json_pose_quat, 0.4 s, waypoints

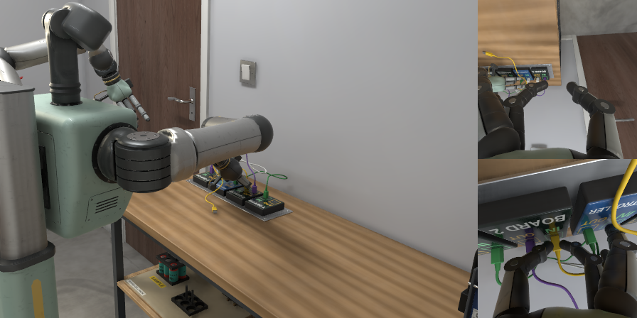R 728 5 832, 74 -4 -68, 19 97 14, 8, tips 0 -15 143, 23 80 144, 0 10 146, -23 82 144. L 529 360 1039, 41 -15 -90, 34 94 0, 29, tips 0 24 145, 23 -102 129, 0 -23 146, -23 -99 132. Base. Camera -530 -946 1427, 75 59 -30, 62 -78 4
{"right": {"position": [0.728, 0.005, 0.832], "rotation": [0.401, 0.118, 0.908, 0.028], "gripper": 0.008, "thumb": [0.000, -0.015, 0.143], "index": [0.023, 0.080, 0.144], "middle": [0.000, 0.010, 0.146], "ring": [-0.023, 0.082, 0.144]}, "left": {"position": [0.529, 0.360, 1.039], "rotation": [0.219, 0.170, 0.960, -0.038], "gripper": 0.029, "thumb": [0.000, 0.024, 0.145], "index": [0.023, -0.102, 0.129], "middle": [0.000, -0.023, 0.146], "ring": [-0.023, -0.099, 0.132]}, "base": [0.000, 0.000, 0.000]}

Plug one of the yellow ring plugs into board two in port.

{"right": {"position": [0.728, 0.005, 0.830], "rotation": [0.400, 0.118, 0.908, 0.027], "gripper": 0.027, "thumb": [0.000, -0.022, 0.145], "index": [0.023, 0.102, 0.129], "middle": [0.000, 0.021, 0.147], "ring": [-0.023, 0.103, 0.129]}, "left": {"gripper": 0.030, "index": [0.023, -0.101, 0.130], "middle": [0.000, -0.022, 0.147], "ring": [-0.023, -0.103, 0.128]}}
